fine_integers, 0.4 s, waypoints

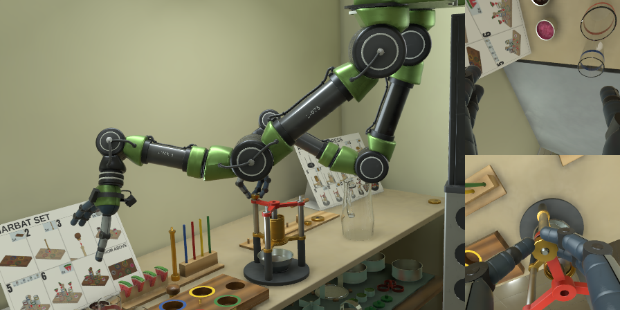R 545 -81 244, 0 -1 -100, -62 -79 1, 13, tips 0 -16 143, 12 6 146, -12 20 146. L 728 505 276, 47 14 -87, -80 49 -35, 126, tips 0 75 145, 12 -74 147, -12 -74 147. Base. Camera -213 1584 744, 44 -88 -20, -90 -43 -5
54459,-8120,24432,29595,-10191,78,1253,0,-1636,14339,1152,610,14565,-1151,2044,14584,72837,50453,27570,-13678,22593,-1709,12610,0,7517,14544,1152,-7407,14654,-1151,-7407,14654,0,0,0

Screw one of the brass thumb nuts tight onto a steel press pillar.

54366,-7857,24559,27255,-15557,106,41,0,593,13292,1151,-1035,13734,-1152,-437,13585,72795,50483,27582,-13677,22594,-1713,12610,0,7519,14542,1152,-7410,14652,-1152,-7410,14652,5,4,1
